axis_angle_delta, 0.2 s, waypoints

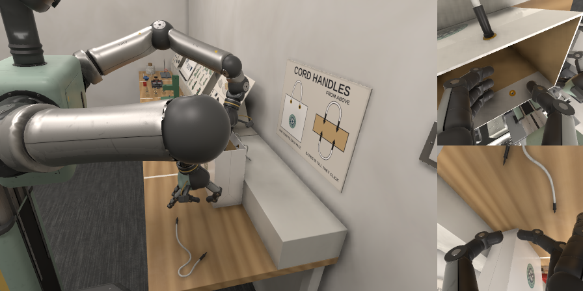R 458 -102 127, 31 13 -94, -86 46 -22, 21, tips 0 -20 129, 23 103 129, 0 18 131, -23 102 129. L 549 81 213, -38 -29 -88, -28 -87 41, 56, tips 0 38 145, 23 -35 147, 0 -36 147, -23 -36 147. Base. Camera 299 -759 659, 26 86 -45, 96 -27 4

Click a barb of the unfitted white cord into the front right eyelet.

right position: -3.8 2.2 -3.9; rotation: -0.49 0.69 0.54 11.2; gripper: 2.1; thumb: 0.0 -0.1 0.1; index: 0.0 0.0 0.0; middle: 0.0 0.0 0.0; ring: 0.0 0.0 0.0
left position: 0.0 0.1 0.0; rotation: -0.09 -0.53 0.84 0.1; thumb: 0.0 0.0 0.0; index: 0.0 0.0 0.0; middle: 0.0 0.0 0.0; ring: 0.0 0.0 0.0
